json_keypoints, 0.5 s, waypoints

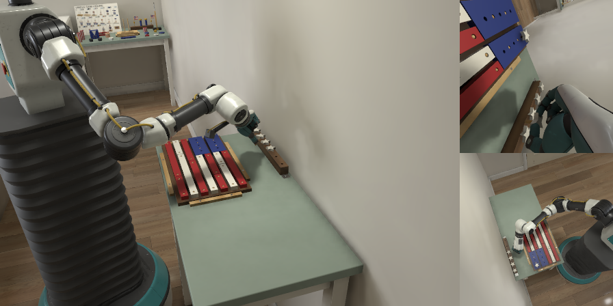R 515 -430 77, 53 -22 -82, 40 92 1, 5, tips 18 33 106, 18 61 107, 7 45 62, -10 43 56, -22 42 51. Base. Camera -209 -1294 663, 51 71 -49, 80 -60 -4
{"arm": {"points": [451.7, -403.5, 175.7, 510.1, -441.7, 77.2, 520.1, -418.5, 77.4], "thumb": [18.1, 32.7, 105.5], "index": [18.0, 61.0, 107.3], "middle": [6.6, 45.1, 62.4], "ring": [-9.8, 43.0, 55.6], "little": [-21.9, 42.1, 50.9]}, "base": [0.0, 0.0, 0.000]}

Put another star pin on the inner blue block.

{"arm": {"points": [399.9, -292.5, 177.8, 456.9, -323.1, 76.2, 464.2, -304.4, 76.7], "thumb": [19.1, 42.7, 100.6], "index": [20.5, 50.0, 101.4], "middle": [6.6, 45.1, 62.3], "ring": [-9.9, 43.3, 55.4], "little": [-21.5, 42.2, 51.1]}, "base": [0.1, -0.1, 0.000]}
